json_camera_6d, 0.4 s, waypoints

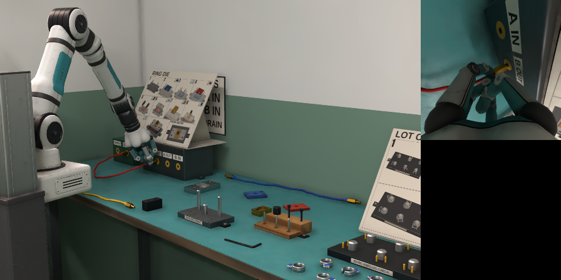R -238 83 2245, 32 85 42, 83 -4 -55, 2, tips 0 -5 142, -22 7 85, -6 1 130, -7 14 143, 14 6 110. Base. Camera 531, -1 -98 -18
{"arm": {"position": [-0.238, 0.083, 2.245], "rotation": [0.452, -0.531, 0.717, 0.831, -0.042, -0.554], "gripper": 0.002, "thumb": [0.000, -0.005, 0.142], "index": [-0.022, 0.007, 0.085], "middle": [-0.006, 0.001, 0.130], "ring": [-0.007, 0.014, 0.143], "little": [0.014, 0.006, 0.110]}, "base": [0.000, 0.000, 0.000]}

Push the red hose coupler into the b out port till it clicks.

{"arm": {"position": [-0.237, 0.081, 2.252], "rotation": [0.452, -0.531, 0.717, 0.831, -0.042, -0.555], "gripper": 0.000, "thumb": [0.000, 0.015, 0.125], "index": [-0.020, 0.007, 0.093], "middle": [-0.004, -0.003, 0.129], "ring": [0.000, -0.002, 0.133], "little": [0.020, 0.007, 0.096]}, "base": [0.000, 0.000, 0.000]}
